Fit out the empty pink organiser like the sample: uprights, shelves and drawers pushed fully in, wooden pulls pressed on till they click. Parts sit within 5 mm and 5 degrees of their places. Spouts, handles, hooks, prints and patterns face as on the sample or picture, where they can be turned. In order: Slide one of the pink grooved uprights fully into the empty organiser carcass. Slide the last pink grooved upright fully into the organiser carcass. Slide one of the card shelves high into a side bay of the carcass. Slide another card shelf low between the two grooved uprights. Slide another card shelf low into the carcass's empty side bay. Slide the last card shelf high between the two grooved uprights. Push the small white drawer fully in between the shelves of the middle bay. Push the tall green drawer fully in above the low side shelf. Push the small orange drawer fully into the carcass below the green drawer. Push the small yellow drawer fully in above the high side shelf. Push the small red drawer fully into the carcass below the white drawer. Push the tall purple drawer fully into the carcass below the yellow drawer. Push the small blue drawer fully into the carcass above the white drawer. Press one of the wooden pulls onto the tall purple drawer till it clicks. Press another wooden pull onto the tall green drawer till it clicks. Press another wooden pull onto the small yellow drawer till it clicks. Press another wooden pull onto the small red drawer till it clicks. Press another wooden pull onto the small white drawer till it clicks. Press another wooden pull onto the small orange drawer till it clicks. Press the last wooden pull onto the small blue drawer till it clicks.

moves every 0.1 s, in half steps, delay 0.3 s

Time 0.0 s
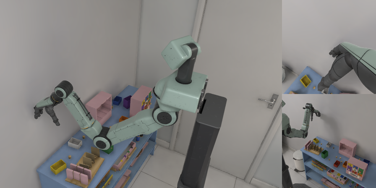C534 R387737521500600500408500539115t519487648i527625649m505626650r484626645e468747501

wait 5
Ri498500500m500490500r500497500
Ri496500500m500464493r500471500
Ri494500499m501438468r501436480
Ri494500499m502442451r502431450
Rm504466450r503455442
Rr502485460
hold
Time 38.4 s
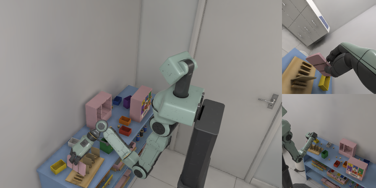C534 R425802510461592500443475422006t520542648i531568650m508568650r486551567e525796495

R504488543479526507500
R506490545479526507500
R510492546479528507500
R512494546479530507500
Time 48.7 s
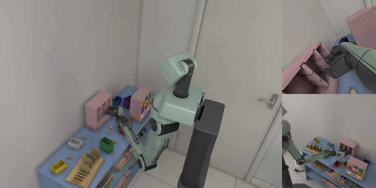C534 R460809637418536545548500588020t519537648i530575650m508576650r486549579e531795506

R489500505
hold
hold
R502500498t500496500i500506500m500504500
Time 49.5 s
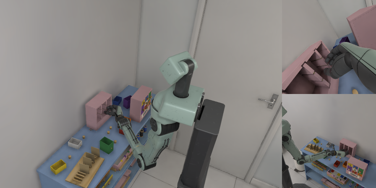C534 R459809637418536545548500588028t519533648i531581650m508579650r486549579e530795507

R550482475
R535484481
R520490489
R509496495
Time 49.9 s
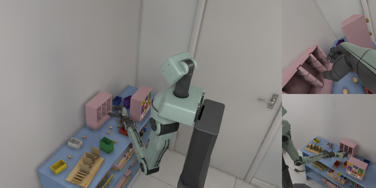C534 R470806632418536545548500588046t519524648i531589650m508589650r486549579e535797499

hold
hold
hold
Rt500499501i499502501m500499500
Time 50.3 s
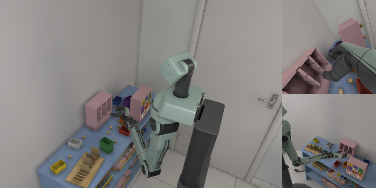C534 R473805630418536545548500588046t519524648i531589650m508589650r486549579e536797497

Rt500491502i497511503m499490496
Rt500479502i495519502m498474476
Rt501473500i493526499m499466453
Rt500473497i493522497m501476448
Rt500483497i493516496m501491467
Ri496508498m501499487
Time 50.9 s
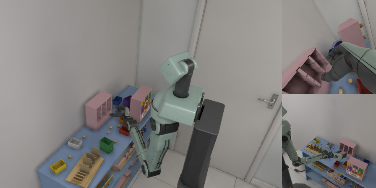C534 R473805630418536545548500588062t519504651i526609652m506561624r486549579e536797497

Rm500500496
hold
hold
R497500493503496496500t500505501i500499500
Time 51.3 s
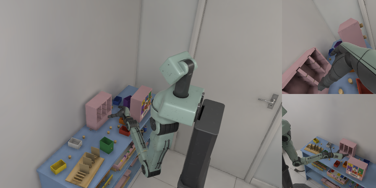C534 R473805630418536545548500588082t519487648i520625648m508552591r486549579e536797497

R490498484503492490500t500508501i500496501
R480496473504488484500t500511501i500493501
R471496463507484479500t500511500i500493499
R468498457510480473500t500511500i500495499
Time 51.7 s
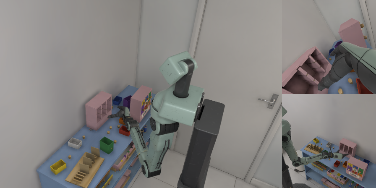C534 R472805628418538543546497589075t520492648i520619650m508552590r486549579e537797496

R466498453510478471500t500510500i500497498
R468496453510476473500t500505500i500496499
R468496453510476473500t500504500
R468496455510476473500i500495500
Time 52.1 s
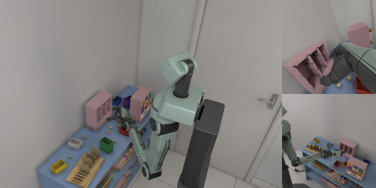C534 R465805619422551535531484594057t520505649i520610650m508552590r486549579e537798493

R468496455510476473500t500502500i500497500
R468496453510476475500t500507500i500493500m500500498r500500499
R471498451510476475500t499500500i500499500m501500500r500500501
R473498452510476473500t500499500i499500500
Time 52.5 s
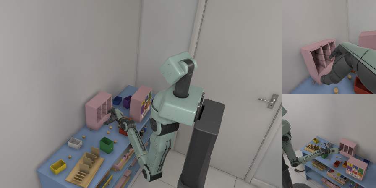C534 R458804608429565526509472596050t520509649i520605650m508552590r486549579e538798491

R475498450510476473500m500500501
R477498448510476473500
R477498446510476473500
R480498445510478475500
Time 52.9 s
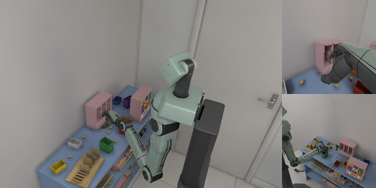C534 R453805597439577520486465593049t520510649i519603650m508552590r486549580e538798489

R482498445510478475500
R482500443508476473500
R484500443508476473500
R484500441510476473500
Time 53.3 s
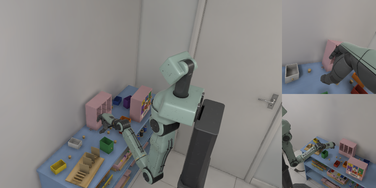C534 R449805585453587517463463585049t520509649i519603650m508552590r486549580e539798487

R484500441510476473500
R487500439510476475500
R487500439510476475500
R486502441508476473500
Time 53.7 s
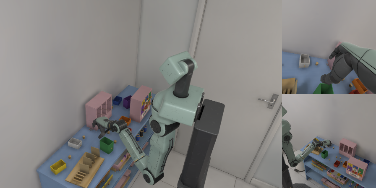C534 R446805572469594517441467574049t520509649i519603650m508552590r486549580e539798487

R486502441508476473500
R487502439510476473500
R489502440510476475500
R489504440510476475500
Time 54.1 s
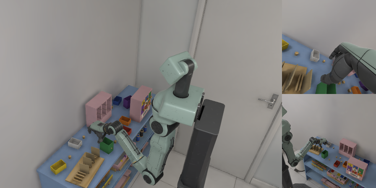C534 R444806559485597520423476559049t520509649i519603650m508552590r486549580e538798487

R489508438508476473500
R489510440508476475500
R490512446507478477500
R492512460507484483500
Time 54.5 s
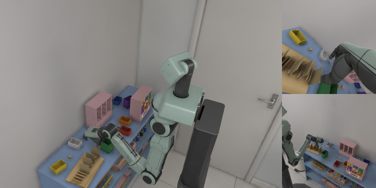C534 R442807545501596527410489542049t520509649i519603650m508552590r486549580e535798487

R496512475504490488500
R500508488
hold
R500500500
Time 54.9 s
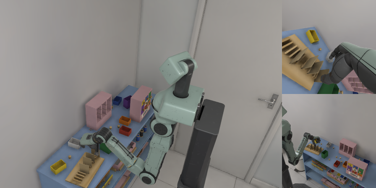C534 R440809536510594533404500530049t520509649i519603650m508552590r486549580e533798487

hold
hold
R498508500500502500500
R498518500500504500500
R498530500500506500500
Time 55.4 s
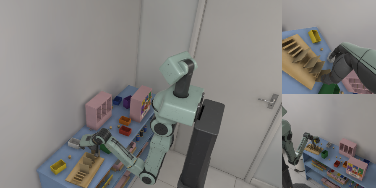C534 R440809536510594533405500530049t520509649i519603650m508552590r486549580e534798487

R498538500
R498536500500502500500
R500530500
R500520498
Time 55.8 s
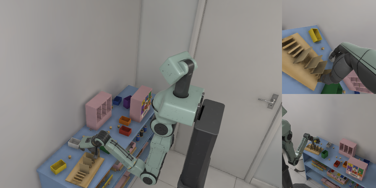C534 R440816536512594532406500533049t520509649i519603650m508552590r486549580e536798486

R500512498
R500504500
hold
hold
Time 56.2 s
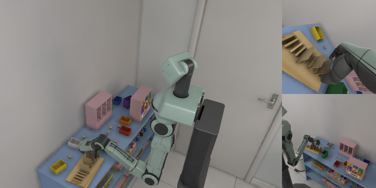C534 R440820536512594532406501533049t520509649i519603650m508552590r486549580e538798485

R500500500t500502500i501498500
Rt500506500i501495500
Rt500509500i500492500
Rt500511500i500490500
Rt500502500i500497500r500500499
Rt500506500i501494500m500500498r500500497
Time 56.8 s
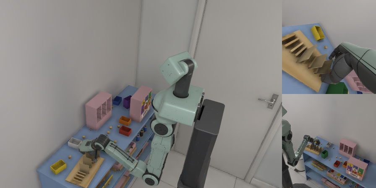C534 R440821536512594532406500533042t520515649i520598650m508552590r486549580e538798485

Rt501511499i502488499m500500496r500500496
Rt501514498i501486498
Rt501516498i501485498m500500496r500500497
Ri501485498m500500496r500500497
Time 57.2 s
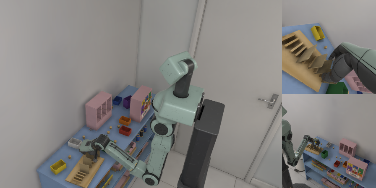C534 R440821536512594532406500533036t519518649i520594650m508552588r486549578e538798485

Rm500500496r500500497
Rm500500496r500501497
Rm500500496r500501497
R500498500
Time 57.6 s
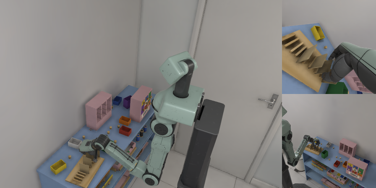C534 R440821536512594532406500533036t519518649i520594650m508553582r486549574e538798485

R500492500m500500497r500501497
R500484500
R500470500m500501498r500501497
R499458504500502502500
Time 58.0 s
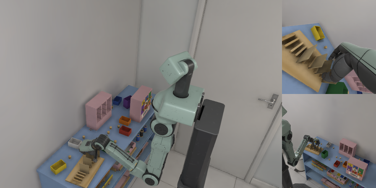C534 R440820536512594532406500533036t519518649i520594650m508553578r486550570e537798485

R491456517497510510500
R485462532491516519500
R482472542490520525500
R483480546490524525500
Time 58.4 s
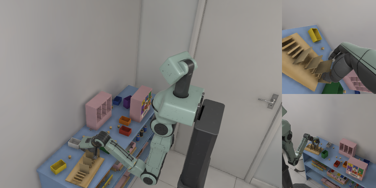C534 R439812537509595531407497536036t519518649i520594650m508554576r486551568e534798486

R487486545490524525500
R488488543492524527500
R494490544492524527500
R498494544492524527500
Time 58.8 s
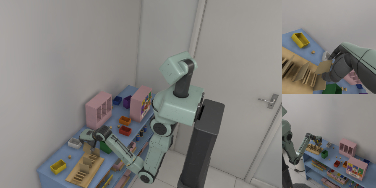C534 R435807547496597523416484552036t519518649i520594650m508554576r486551568e532798488

R502496543492524527500
R508496544490524527500
R512496544490524527500
R514498544492524527500
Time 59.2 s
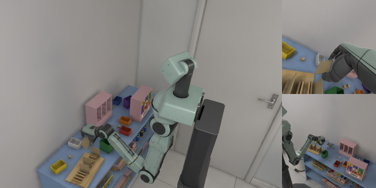C534 R433805556479596518432472568036t519518649i520594650m508554576r486551568e534798488

R518498543492524527500
R520500541492524527500
R522498542492524527500
R527498540492524527500
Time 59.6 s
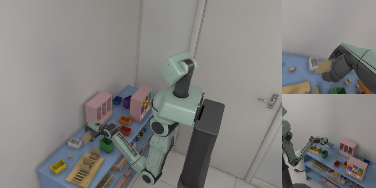C534 R436804566463591516452466581036t519518649i520594650m508554576r486551568e538798487

R528500541490524527500
R530498541490524527500
R533498539492522527500
R533500539492522527500
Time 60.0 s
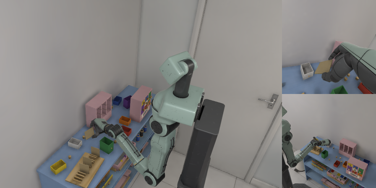C534 R441804575447583518475465590036t519518649i520594650m508554576r486551568e541798484

R535500539492524529500t502516498m500501499r500501500
R537498540492524529500
R539500540492522529500
R538500542492522527500
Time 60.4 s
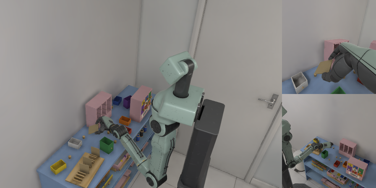C534 R448803584434571523499469595036t519518649i520594650m508554576r486551567e544798481

R538500544492522527500
R538500546492522529500
R536498548492522529500
R531498551492520529500
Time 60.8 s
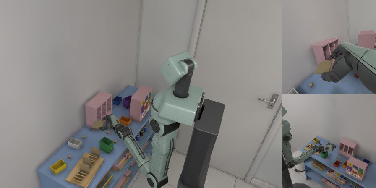C534 R456802594424557530521477595037t520518649i519594650m508555576r486552568e544798479

R526498554492520527500
R521500553492520525500
R508500542493514519500
R498498528496510512500
